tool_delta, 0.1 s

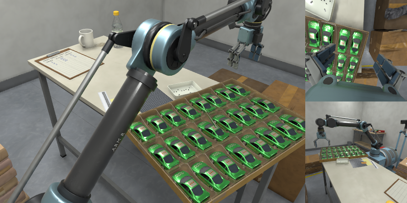R 388 487 980, 0 100 0, 84 0 55, 120. Camera 643, 1 58 82, 100 -1 0

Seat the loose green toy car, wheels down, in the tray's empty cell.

done
